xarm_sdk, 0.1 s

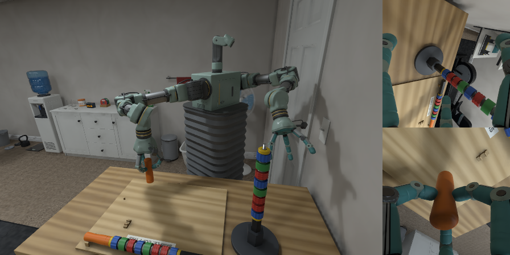R 181 -604 227, 0 -1 -100, -58 -82 1, 23, tips 0 -22 132, 16 9 132, -16 9 132. L 583 -202 296, 52 -36 -78, 84 2 55, 142, tips 0 82 147, 71 -41 147, -71 -41 147. Base. Camera 841 -909 671, -72 60 -35, 65 76 -4
right.set_servo_cartesian([181.0, -604.5, 226.8, 179.5, -0.1, -35.3])
right.set_gripper_position(137)
right.move_thumb(0.0, -21.9, 131.7)
right.move_index(15.5, 8.7, 131.9)
right.move_middle(-16.3, 8.9, 131.7)
left.set_servo_cartesian([582.7, -201.8, 295.5, 144.8, 18.2, 78.8])
left.set_gripper_position(850)
left.move_thumb(0.0, 82.0, 146.6)
left.move_index(71.1, -41.0, 146.5)
left.move_middle(-71.0, -41.1, 146.6)
base.move(0.0, 0.0, 0.0)

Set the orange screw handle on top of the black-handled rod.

right.set_servo_cartesian([243.8, -573.6, 262.1, 179.9, 0.0, -28.3])
right.set_gripper_position(49)
right.move_thumb(0.0, -15.6, 128.4)
right.move_index(5.2, 2.9, 125.1)
right.move_middle(-7.1, 4.4, 125.8)
left.set_servo_cartesian([582.7, -201.8, 296.0, 144.7, 18.3, 78.8])
left.move_middle(-71.1, -41.1, 146.5)
base.move(-0.1, 0.0, 0.0)
